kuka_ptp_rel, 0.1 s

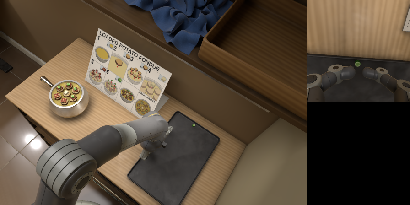R joints -20 27 -9 108 -5 48 -26, 583 118 837, 7 3 -100, 94 34 8, 13, tips 0 -19 157, 30 124 157, 0 17 160, -30 125 157. Torso joints 648. Base. Camera 285 -141 1923, 36 35 -87, 79 -61 8

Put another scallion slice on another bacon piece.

PTP_REL {A1 0.12, A2 0.59, A3 0.15, A4 0.14, A5 0.37, A6 -0.84, A7 0.13}
GRIP(15.2)
